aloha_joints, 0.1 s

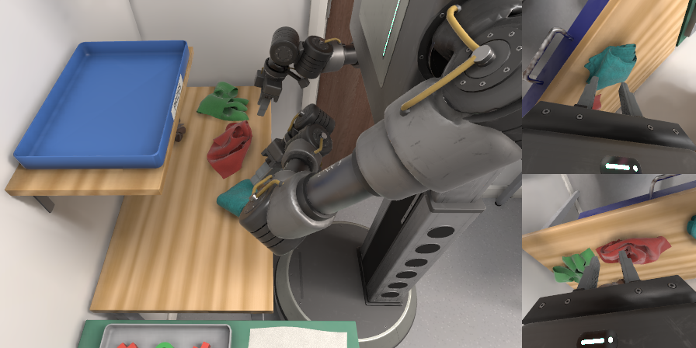R joints -18 17 -19 132 31 -94 -6, 325 -270 871, 30 0 -95, -1 100 0, 36. L joints 37 -3 -113 95 10 -112 43, 323 -28 830, 62 24 -74, 59 47 65, 38. Torso joints 866. Base. Camera 293 516 1557, 3 -61 -79, -100 -2 -2
[0.644, -0.053, -1.976, 1.653, 0.180, -1.955, 0.743, 0.35, -0.319, 0.297, -0.334, 2.309, 0.547, -1.633, -0.111, 0.32, 0.866, 0.000, 0.000, 0.000]

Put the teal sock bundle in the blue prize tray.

[0.629, 0.014, -1.898, 1.722, 0.243, -1.894, 0.660, 0.36, -0.319, 0.299, -0.335, 2.309, 0.544, -1.633, -0.106, 0.32, 0.866, 0.000, 0.000, 0.000]
